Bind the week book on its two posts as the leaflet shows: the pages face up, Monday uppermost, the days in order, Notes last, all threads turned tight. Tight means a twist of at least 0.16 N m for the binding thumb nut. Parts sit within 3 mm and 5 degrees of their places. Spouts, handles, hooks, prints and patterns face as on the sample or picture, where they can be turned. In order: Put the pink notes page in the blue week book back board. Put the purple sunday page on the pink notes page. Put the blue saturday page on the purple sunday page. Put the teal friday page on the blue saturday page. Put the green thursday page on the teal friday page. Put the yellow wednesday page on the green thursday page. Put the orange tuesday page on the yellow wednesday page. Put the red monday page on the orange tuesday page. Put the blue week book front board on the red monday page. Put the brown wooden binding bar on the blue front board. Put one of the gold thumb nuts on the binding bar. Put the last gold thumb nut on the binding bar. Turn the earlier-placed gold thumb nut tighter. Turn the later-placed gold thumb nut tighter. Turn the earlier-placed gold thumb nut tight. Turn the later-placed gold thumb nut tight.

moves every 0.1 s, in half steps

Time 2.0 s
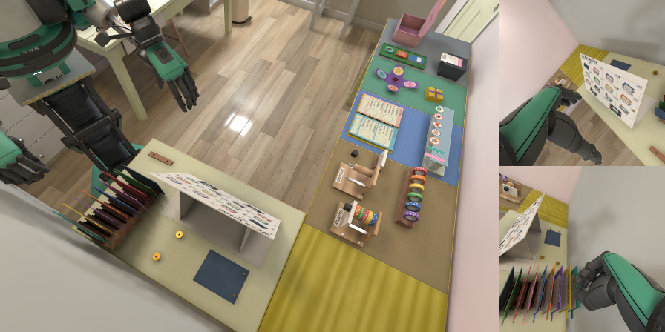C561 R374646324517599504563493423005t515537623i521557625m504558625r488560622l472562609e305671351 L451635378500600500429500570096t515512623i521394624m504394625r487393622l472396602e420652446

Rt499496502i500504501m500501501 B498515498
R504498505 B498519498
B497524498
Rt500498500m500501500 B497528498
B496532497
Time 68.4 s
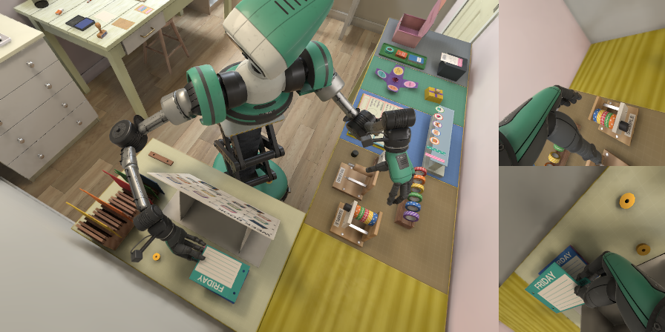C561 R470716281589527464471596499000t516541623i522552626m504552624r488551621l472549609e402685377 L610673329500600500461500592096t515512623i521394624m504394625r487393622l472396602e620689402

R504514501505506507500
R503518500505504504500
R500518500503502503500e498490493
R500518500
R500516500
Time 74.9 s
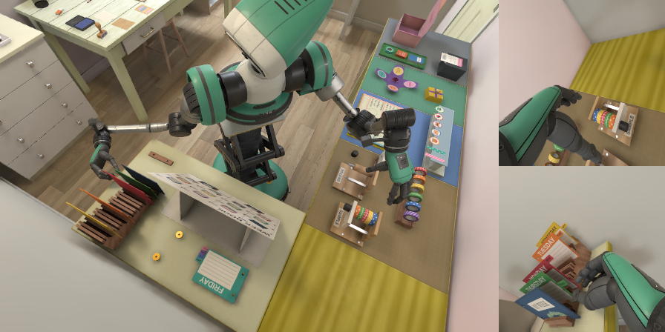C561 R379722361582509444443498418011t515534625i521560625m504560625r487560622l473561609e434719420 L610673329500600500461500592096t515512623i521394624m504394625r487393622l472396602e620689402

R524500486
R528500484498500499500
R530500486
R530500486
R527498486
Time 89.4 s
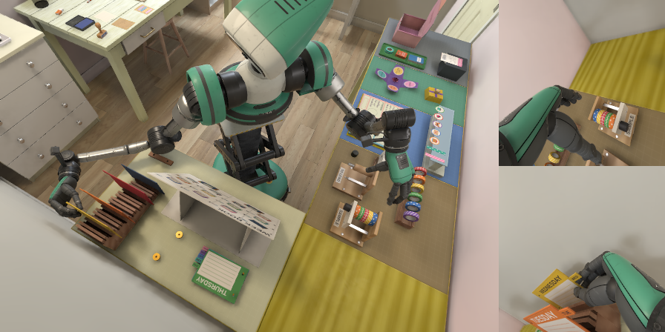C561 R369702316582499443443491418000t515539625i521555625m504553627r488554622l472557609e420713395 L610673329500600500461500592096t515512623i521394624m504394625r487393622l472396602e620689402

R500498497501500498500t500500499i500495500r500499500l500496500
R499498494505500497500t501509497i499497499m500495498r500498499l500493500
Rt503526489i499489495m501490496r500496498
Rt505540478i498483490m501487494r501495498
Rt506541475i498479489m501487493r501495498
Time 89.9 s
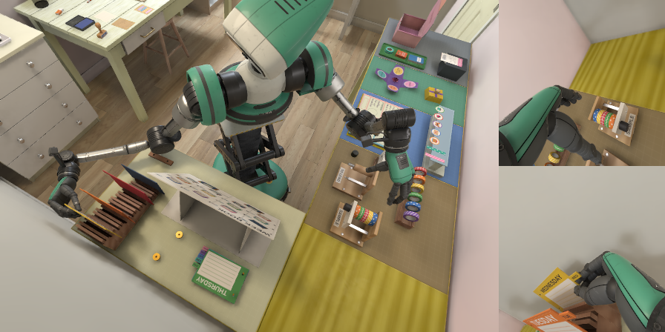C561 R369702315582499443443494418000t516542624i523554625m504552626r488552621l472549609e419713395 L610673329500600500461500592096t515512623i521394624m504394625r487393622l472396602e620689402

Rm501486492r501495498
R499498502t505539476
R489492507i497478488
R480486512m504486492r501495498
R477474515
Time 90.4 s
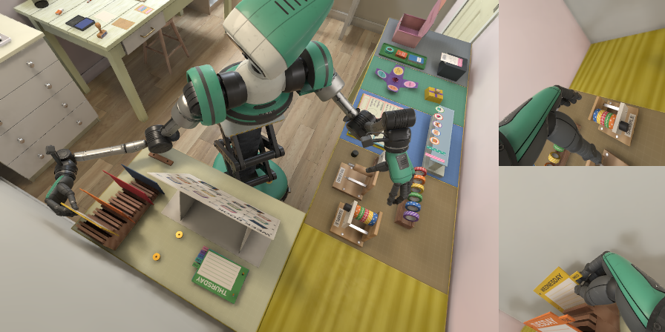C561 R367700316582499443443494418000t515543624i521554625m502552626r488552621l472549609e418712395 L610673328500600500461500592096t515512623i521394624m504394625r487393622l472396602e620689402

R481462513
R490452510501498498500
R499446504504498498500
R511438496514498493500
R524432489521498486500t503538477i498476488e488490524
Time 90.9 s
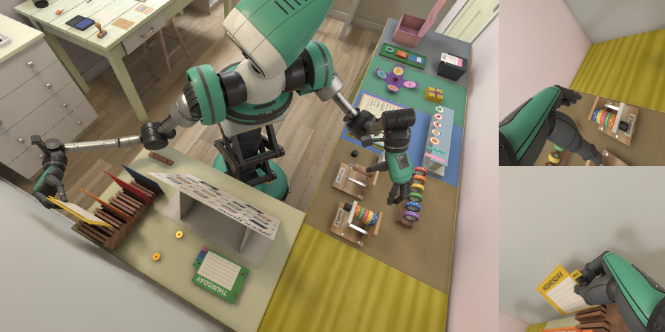C561 R365687317583500444444501417000t517543624i521555625m506552626r488549621l472549609e414709396 L610673329500600500461500592096t515512623i521394624m504394625r487393622l472396602e620689402

R539438488530496483500
R547450487531496481500
R555460486534496481500
R562470484534496481500
R572476484534496481500
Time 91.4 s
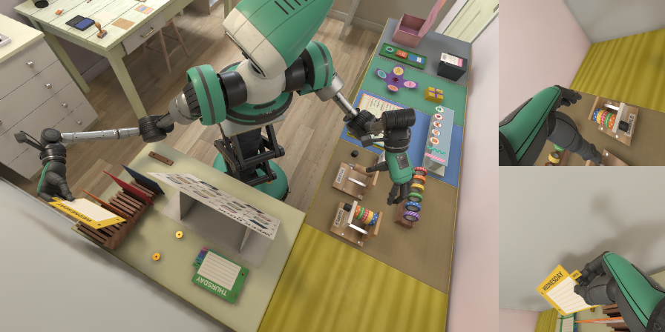C561 R379676313585502447450533420000t517543624i521555625m506552626r488549621l472549609e412706403 L610673329500600500461500592096t515512623i521394624m504394625r487393622l472396602e620689402

R581480483534496481500
R590484481535496482500
R599490477537498484500
R604496477535498485500
R607500477534498487500
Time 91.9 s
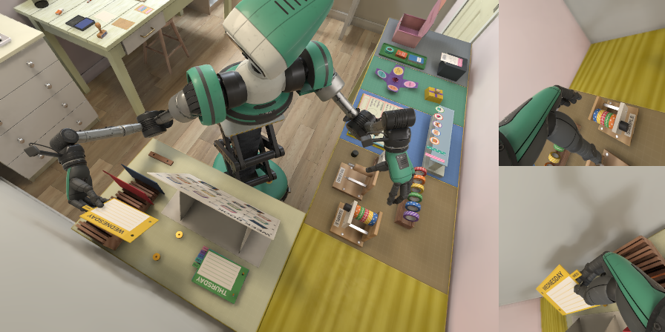C561 R404673308587506450458563435000t517543624i521555625m506552626r488549621l472549609e411704407 L610673329500600500461500592096t515512623i521394624m504394625r487393622l472396602e620689402

R608504475533498488500
R608508472534500489500
R603518468534500489500
R599530465534498489500
R586550462533496488500e478474477
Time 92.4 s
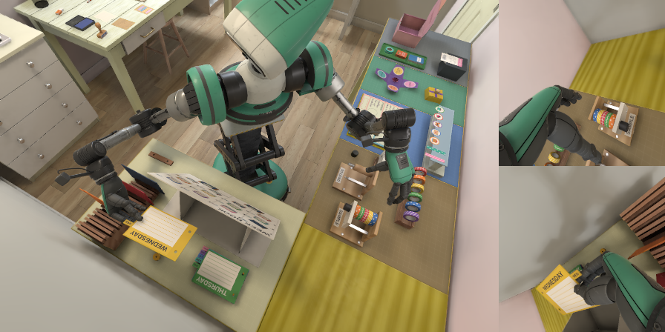C561 R431678300588512454466583457000t517543624i521555625m506552626r488549621l472549609e406700405 L610673329500600500461500592096t515512623i521394624m504394625r487393622l472396602e620689402

R571566457531496487500t502537478m500485492r500498499
R552582455530498486500
R542590455527498486500
R544590456524500489500
R552584455525502492500
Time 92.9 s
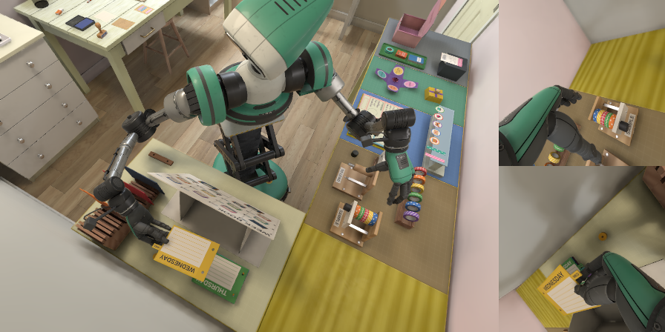C561 R445700289590513459476595479000t516543624i521555625m502551625r488549620l472549609e403696397 L610673329500600500461500592096t515512623i521394624m504394625r487393622l472396602e620689402

R570570456523504498500
R583556459522506502500
R588544466521508506500e488454436
R582538472518508510500
R561530480512506507500
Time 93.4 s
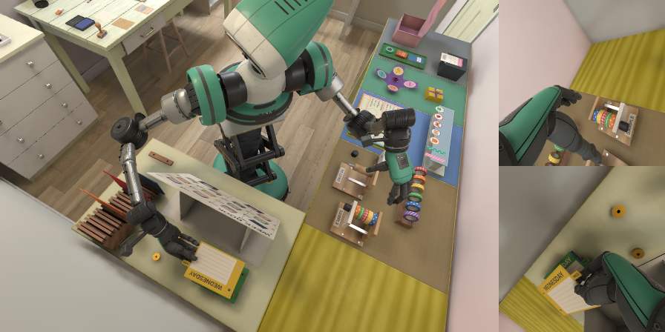C561 R466713280587524458472596497000t516543624i521555625m502551625r488549620l472549609e401686382 L610673329500600500461500592096t515512623i521394624m504394625r487393622l472396602e620689402

R536524488
R515514494502502501500
Rt502537478i498475487m504486491r500499500
hold
hold
hold
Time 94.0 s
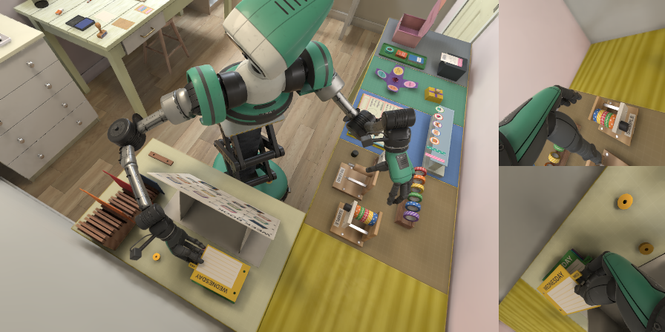C561 R469716279587526457471596499000t516543624i521555625m502551625r488549621l472549609e401683378 L610673329500600500461500592096t515512623i521394624m504394625r487393622l472396602e620689402

R499500502496500502500
R499502502490500502500
R499506502485500503500
R500510500483502504500
R502514501487502503500
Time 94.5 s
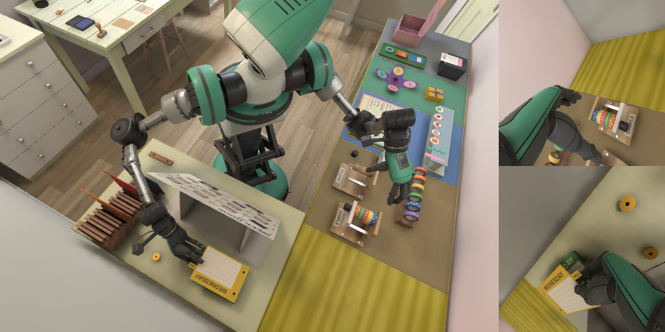C561 R469718279586524454468594490000t516543624i521555625m502551625r488549621l472549609e401686381 L610673329500600500461500592096t515512623i521394624m504394625r487393622l472396602e620689402

R500514500493502502500
R499516502
R499516502t501537479m503485491
R500516500
R500512500
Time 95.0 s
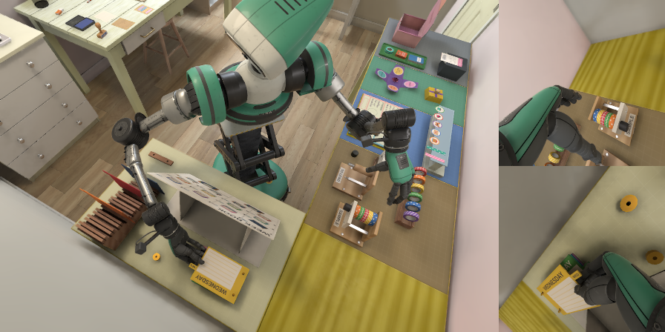C561 R469722279585523453468594488000t516542624i521555625m504551625r488549621l472549609e401688382 L610673329500600500461500592096t515512623i521394624m504394625r487393622l472396602e620689402

hold
hold
hold
R500500500t500529485i499481491m500489494
R500500500502500504500t499510496i500493497m500496498r500499500
R500498500503500505500t500499500i501500500m501500500r500501500l500501500
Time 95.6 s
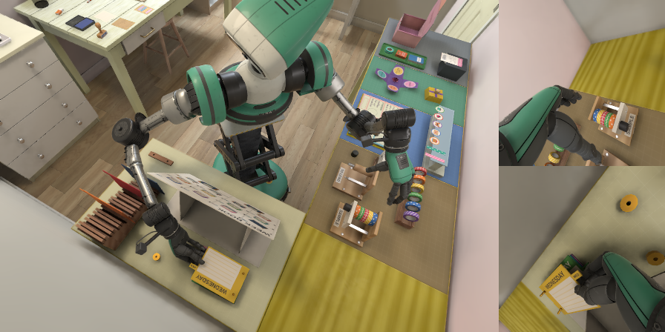C561 R469723279585524453467594489000t515542624i518555625m503551625r488549621l472549609e401688382 L610673329500600500461500592096t515512623i521394624m504394625r487393622l472396602e620689402

R503498500503500505500t501499500i502501500m502502500r500502500l500502500
R503498500503500505500t500499500i500502500m501502500r500503500l500503500
R500498500503498505500t500499500i500502500m500502500r500503500l500503500
R500498500503498505500t499494500i500505500m500506500r500508500l499505500
R500498500503500505500t499491500i500507500m500508500r500509500l500511500
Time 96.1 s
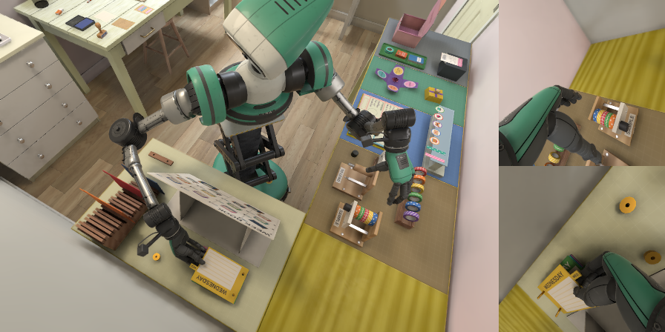C561 R469723279584530455463592492004t516538625i521559626m505555626r488553621l472553609e401685379 L610673329500600500461500592096t515512623i521394624m504394625r487393622l472396602e620689402

R503498500505498507500t499493500r500509501l500508500
R503500500505492509500l500507500
R501502498506488515500l501504500
R497500497506486518500e497454466
R484498507507488514500
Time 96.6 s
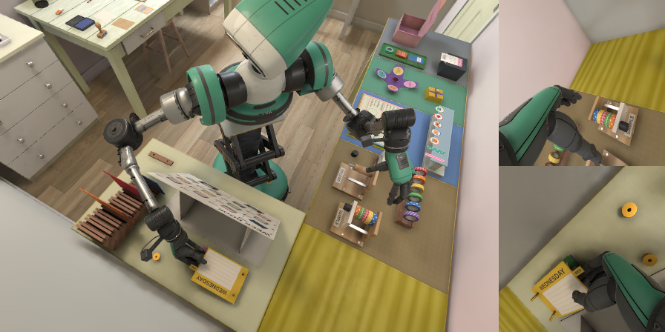C561 R469723279583541462454588493017t515532624i521565626m505562626r488562622l472564609e400678373 L610673329500600500461500592096t515512623i521394624m504394625r487393622l472396602e620689402

R470494514
R468482517502498501500
R470468514
R468450510496496499500i500499500
R464438509493492496500i500497500
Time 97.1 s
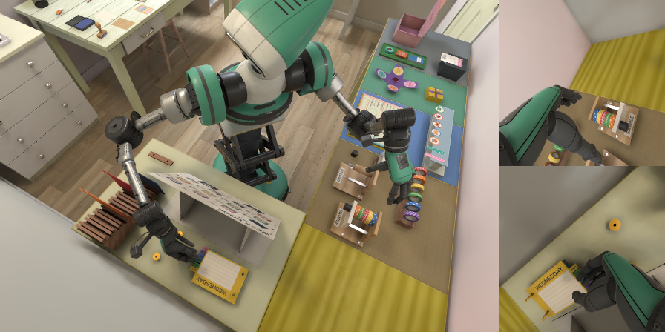C561 R461717282583543466452587492017t515531624i521565626m505562626r488562622l473564609e399681379 L610673329500600500461500592096t515512623i521394624m504394625r487393622l472396602e620689402

R451422512489488494500
R440412516486486491500
R434410521485484490500e503520528
R432412527485484490500
R431418537484486492500
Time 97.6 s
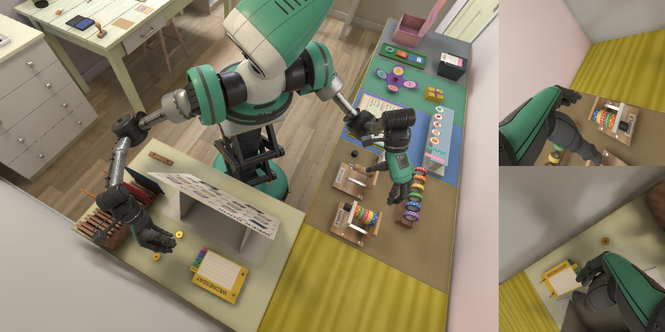C561 R446695287590534472460588476016t515531625i521562626m505562626r488562622l473564609e400687386 L610673329500600500461500592096t515512623i521394624m504394625r487393622l472396602e620689402

R429424548481488492500
R429434558479488494500
R429442568481490495500
R429450577481492498500
R431458581480494499500e511522543
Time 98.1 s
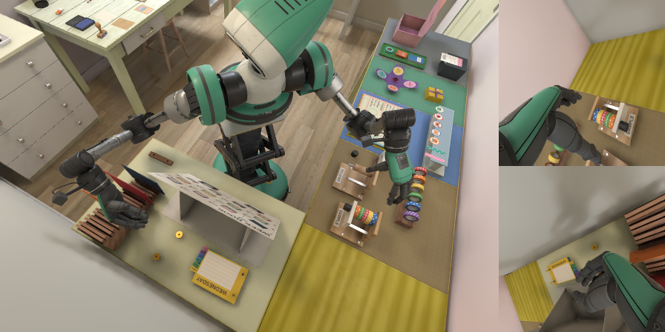C561 R430680301593525475466585460016t515531625i521562626m505562626r488562622l473564609e403695395 L610673329500600500461500592096t515512623i521394624m504394625r487393622l472396602e620689402

R430466582478494498500e505508561
R426472584477494499500e499496574
R422476583474494500500e502492574
R418482578472494500500e506494565
R410488569467494499500e506490556
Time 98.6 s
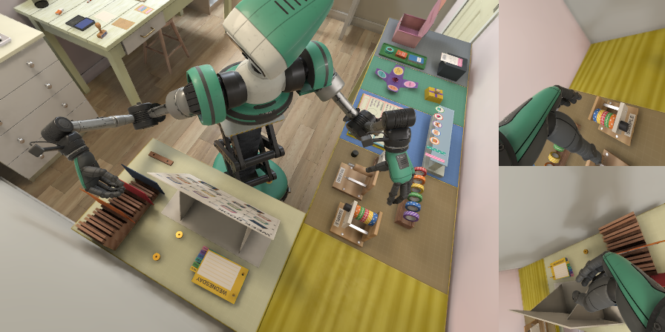C561 R409672324595519474469573440016t515531625i521562626m505562626r488562622l473564609e405695411 L610673329500600500461500592096t515512623i521394624m504394625r487393622l472396602e620689402

R402496560464494499500e506498533
R397502547462492500500e497492513
R394506535462490500500e488482495
R391512522462492500500e481476479
R392520515460494501500e476470470
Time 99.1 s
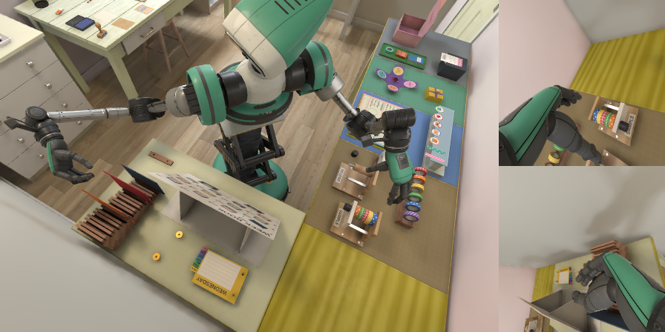C561 R382672336596510476474550417016t515531625i521562626m505562626r488562622l473564609e403692414 L610673329500600500461500592096t515512623i521394624m504394625r487393622l472396602e620689402

R400538509462500502500e480476468
R414552504462506505500
R438564501464514506500
R459574500468520507500
R477582499471524507500
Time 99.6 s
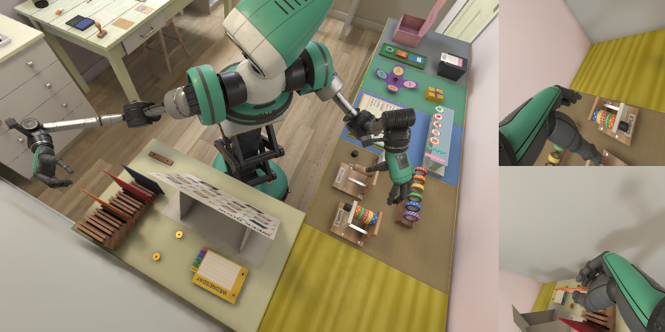C561 R362686337594505466466519408016t515531625i521562626m505562626r488562622l473564609e402692408 L610673329500600500461500592096t515512623i521394624m504394625r487393622l472396602e620689402

R491582498471526507500
R501580496474528507500
R509574495476526507500
R516556493483520505500
R519536492489512501500
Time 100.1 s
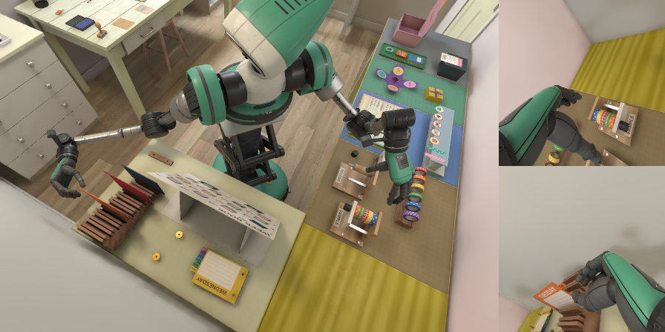C561 R363705335584500446446497416016t515531625i521562626m505562626r488562622l473564609e414708408 L610673329500600500461500592096t515512623i521394624m504394625r487393622l472396602e620689402

R512516495494506501500
hold
hold
hold
R512500495
R526500487503500500500
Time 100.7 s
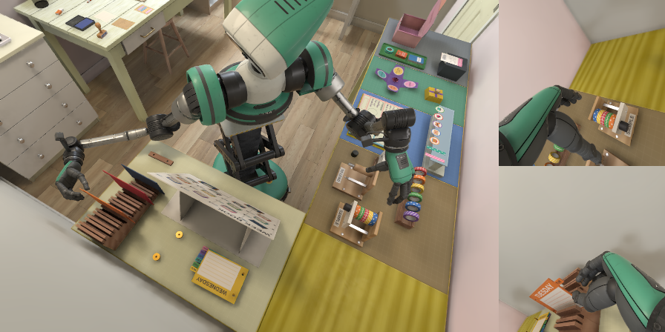C561 R365707334583499444444495417016t515531625i521562626m505562626r488562622l473564609e417711409 L610673329500600500461500592096t515512623i521394624m504394625r487393622l472396602e620689402

R535500482
R538498482
R535500482
R530500486
R519500490
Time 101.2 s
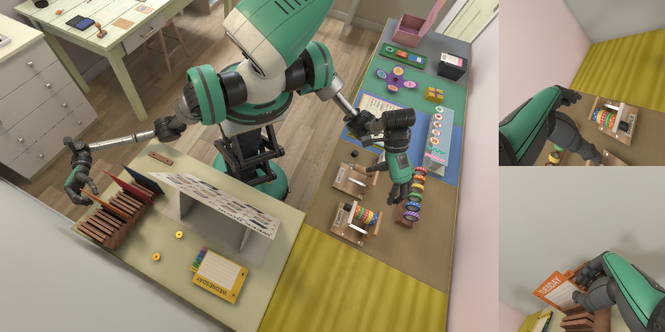C561 R374707329583500444444496417016t515531625i521562626m505562626r488562622l473564609e424716410 L610673329500600500461500592096t515512623i521394624m504394625r487393622l472396602e620689402

hold
hold
hold
Rt500505500i500494500m499494500r500495500l500496500
hold
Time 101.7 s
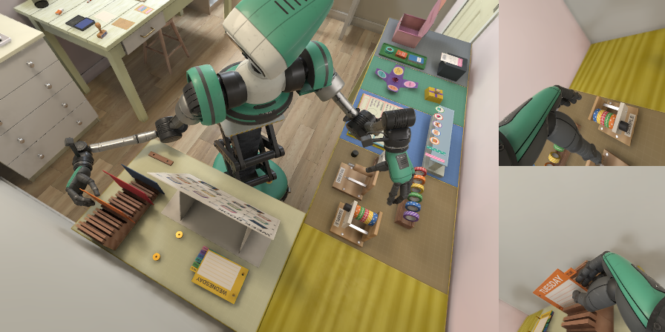C561 R375707329583500444444496417011t515533625i521560626m504559626r488560622l473562609e424716410 L610673329500600500461500592096t515512623i521394624m504394625r487393622l472396602e620689402

Rt500505500i500494500m500494500r500494500
Rt500505500i500494500m500493500r500494500l500496500
Rt500505500i500494500r500495500l500496500
Rt500505500m500496499r500495500l500496500
R500498500t501508497i500494498m500497498r500494500l500494500
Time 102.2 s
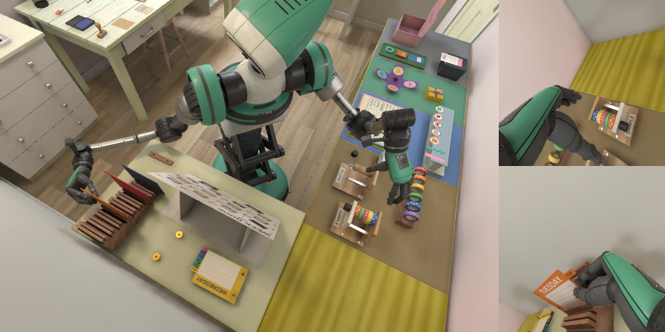C561 R375707329583500444444496417000t515538625i521553626m504552626r488552622l472556609e424716410 L610673329500600500461500592096t515512623i521394624m504394625r487393622l472396602e620689402

R498498499t503524489i499487494m501493496l500492500
Rt505537479i498480490m501489494r501494497
R499498502t506540476i498478488m501488493r501492496
Ri498476487m501487493
hold
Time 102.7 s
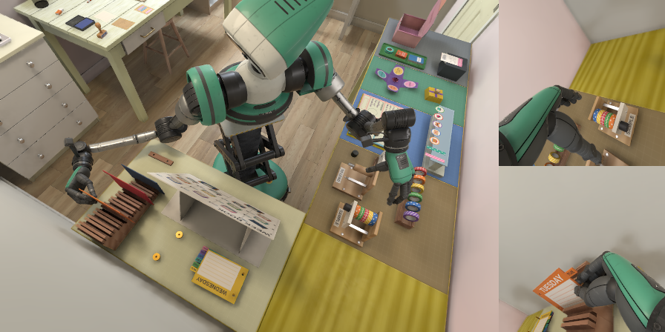C561 R374707328583500444444496417000t515541624i521552626m502551625r487550622l472549609e424716410 L610673329500600500461500592096t515512623i521394624m504394625r487393622l472396602e620689402

Rr502492496
R493494505
R482488509
R477476512
R477466512
R485456509e481482510
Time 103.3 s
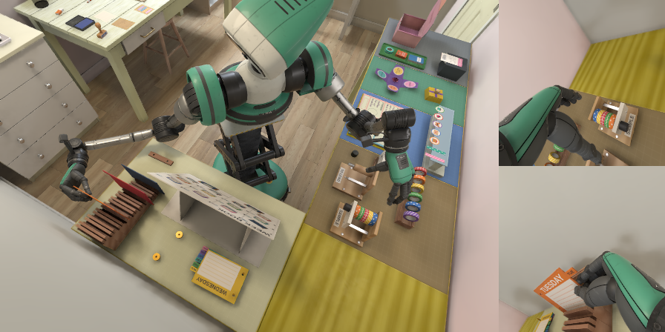C561 R370703330583500444444496417000t515541624i521552626m502551625r487550622l472549609e421714410 L610673329500600500461500592096t515512623i521394624m504394625r487393622l472396602e620689402

R496448502503500500500
R519450492511498496500t504538477i498474486r501496498
R545456477522498492500
R565470465532498490500
R577486460537498489500
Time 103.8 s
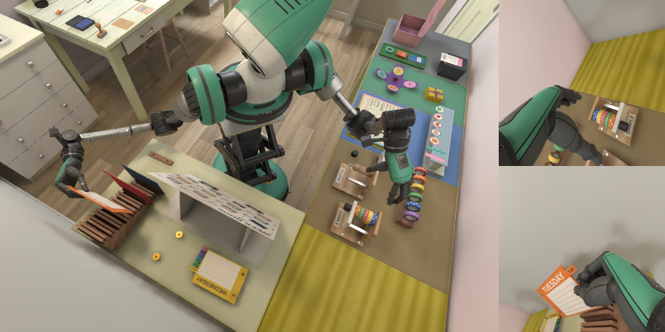C561 R377692327584504445445510417000t516541624i521553626m502550625r488547621l472549609e420711416 L610673329500600500461500592096t515512623i521394624m504394625r487393622l472396602e620689402

R581498458539498488500
R582504456537498486500
R586508454537498486500
R590512453537500486500
R593516450537500486500
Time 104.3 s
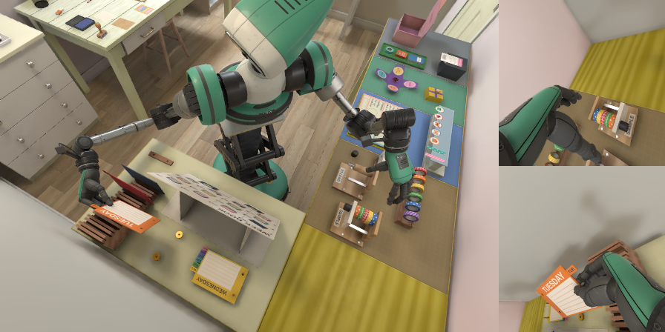C561 R399693315585512449449543425000t516541624i521553626m502550625r488547621l472549609e419708422 L610673329500600500461500592096t515512623i521394624m504394625r487393622l472396602e620689402

R594518445537502484500
R595522444535502482500
R594524442535502482500t502538477i498473486r501498499e465474474
R589528441536502481500e461472463
R585532443535500479500e462474448
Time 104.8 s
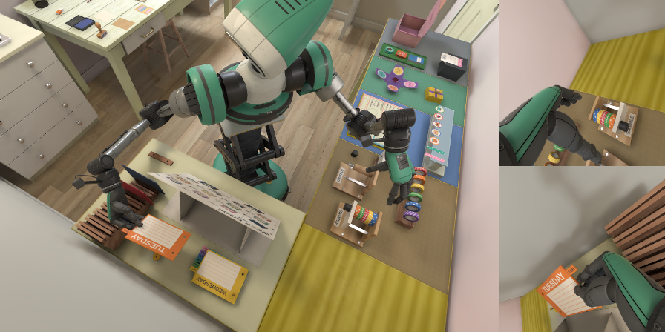C561 R423699301587515453457571444000t516541624i521553626m502550625r488547621l472549609e411702417 L610673329500600500461500592096t515512623i521394624m504394625r487393622l472396602e620689402

R574536447535500479500
R561538454535498482500
R557538459537498484500
R560536461538498485500
R573530461536502488500
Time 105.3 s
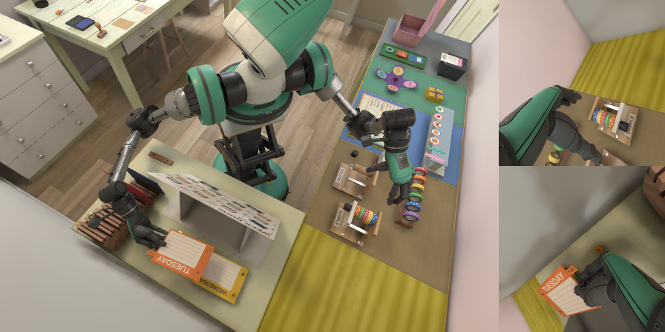C561 R439708290590514458470589467000t516541624i521553626m502550625r488547621l472549609e404696401 L610673329500600500461500592096t515512623i521394624m504394625r487393622l472396602e620689402

R589524461535504492500
R600518463531508497500
R602512464527510502500
R584512473520508504500
R555516483512506502500e494458454
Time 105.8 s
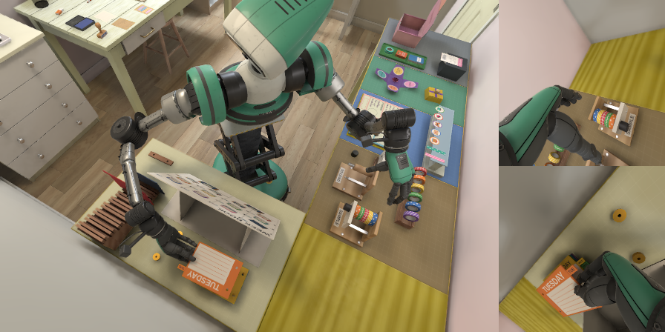C561 R464714279588523458473596496000t516541624i521553626m502550625r488547621l472549609e401685381 L610673329500600500461500592096t515512623i521394624m504394625r487393622l472396602e620689402

R529516493504504501500e497474475
R511508499502502501500e499488489
Rt501537478i498472485r500498499e500498497
R500498500
hold
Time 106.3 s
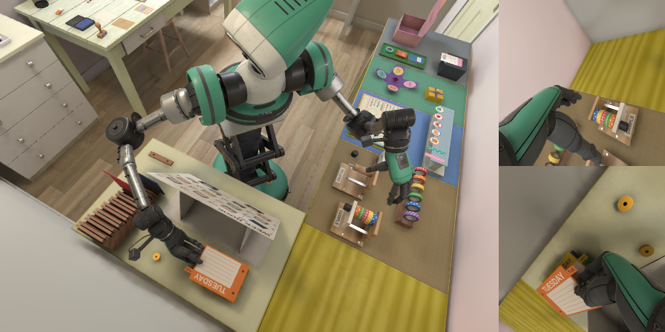C561 R468717278587525457472596499000t515541624i521553626m502550625r488548621l472549609e400682378 L610673329500600500461500592096t515512623i521394624m504394625r487393622l472396602e620689402

R500498500497500500500
R502500501493500502500
R504504501491500505500
R506506499486502507500
R503510500486502507500
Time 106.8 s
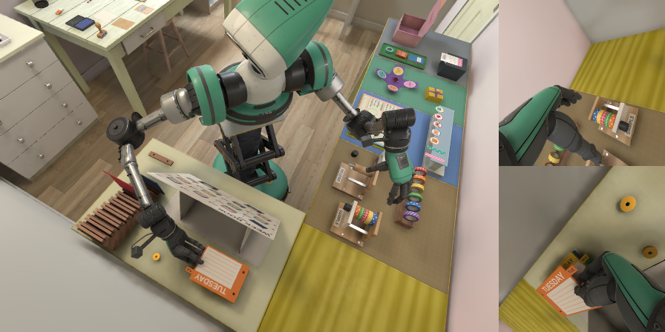C561 R469717278586525455468595493000t515541624i521553626m502550625r488548621l472549609e400683379 L610673329500600500461500592096t515512623i521394624m504394625r487393622l472396602e620689402

R502514501
R502516501496500502500
R500516500
R500514500
R500512500
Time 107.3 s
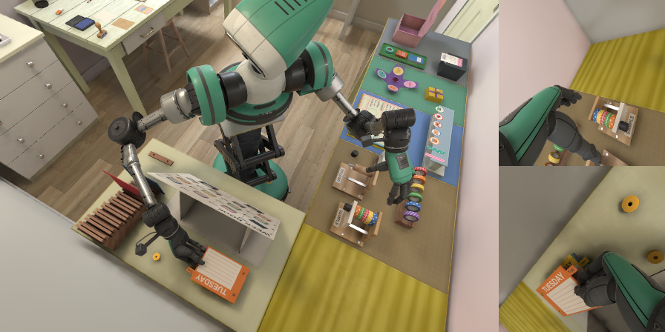C561 R469721278585525454467594489000t515541624i521553626m502550625r488548621l472549609e400684380 L610673329500600500461500592096t515512623i521394624m504394625r487393622l472396602e620689402

R500508500
R500504500
hold
hold
R500498500502500501500t499529485i498478489m503490495r500498499
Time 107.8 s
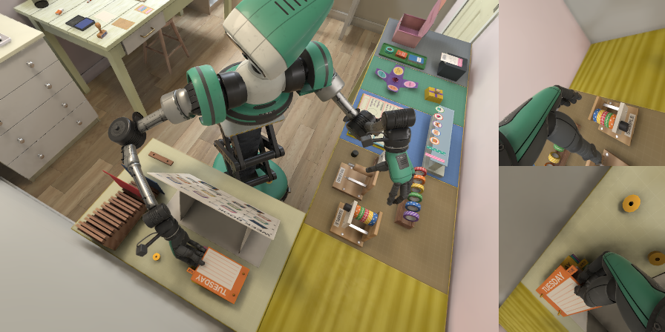C561 R469723278585525454466594489000t515541624i521553626m502550625r488548621l472549609e400684380 L610673329500600500461500592096t515512623i521394624m504394625r487393622l472396602e620689402

R500498500503500503500t499511496i499492497m501497498r500499500
R500498500503500505500t500499500i500501500m499500500r500501500
R501498498503500505500t500499500i499502500m498501500r500501500l500502500
R503498500505502507500t500499500i500502500m499502500r500502500l500503500
R500498500505502507500t500499500i500502500m500503500r500503500l500504500
